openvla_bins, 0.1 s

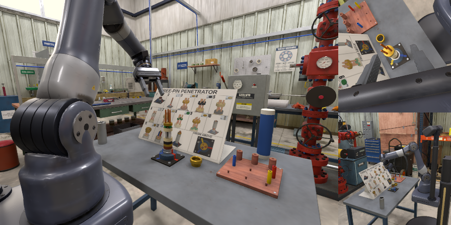R -60 -81 647, 37 86 -35, -81 12 -57, 60. Base. Camera 319, -1 -98 -18

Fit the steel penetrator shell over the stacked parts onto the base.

112 128 137 136 124 132 140 128 128 128
